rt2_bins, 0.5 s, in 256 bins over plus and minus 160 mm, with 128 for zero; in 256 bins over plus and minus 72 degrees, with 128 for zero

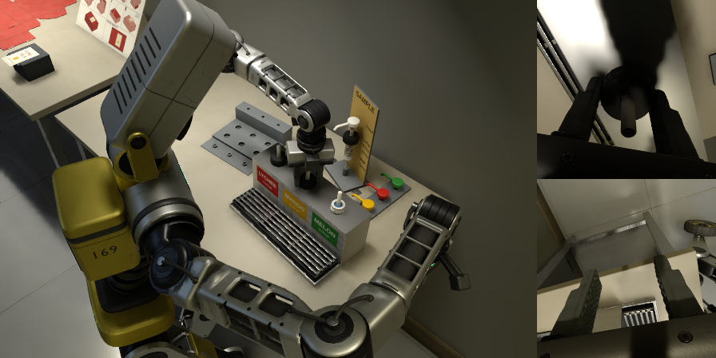R 449 -340 244, 0 0 -100, -96 -29 0, 50. L 432 60 167, -1 0 -100, 96 -30 -1, 44. Base. Camera -2 -694 1062, 28 64 -72, 92 -40 0

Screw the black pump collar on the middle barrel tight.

0 128 128 128 128 128 128 140 128 128 128 127 128 90 168 128 128 128
